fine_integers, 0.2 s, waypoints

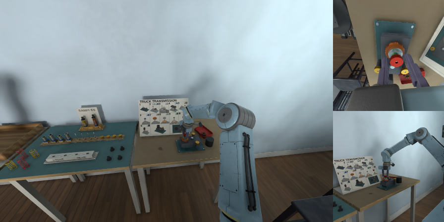R 644 -36 913, 0 0 -100, 96 28 0, 33. Camera 30 174 1488, 86 -10 -51, -11 -99 0
64439,-3608,91338,-18793,-25151,-13,3279

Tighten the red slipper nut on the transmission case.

64769,-4255,91339,-12779,-28676,-6,3279
